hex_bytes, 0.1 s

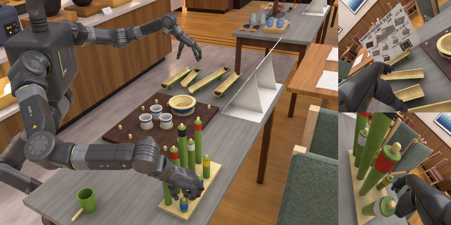R 3 719 636, 0 100 0, 98 0 17, 37, tips 15 21 124, 24 73 125, 6 73 125, -10 40 66, -21 39 60. L 64 626 1508, 0 100 0, -93 0 37, 96, tips 15 12 123, 21 -106 124, 4 -106 125, -13 -107 122, -28 -104 102. Base. Camera 801, -3 54 84, 100 6 0

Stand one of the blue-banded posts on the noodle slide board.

80D7F782B8008008009D0800800800800800800800800800800800800800800800800800800800800800000800800800800800800800800800800800800800800800800800800
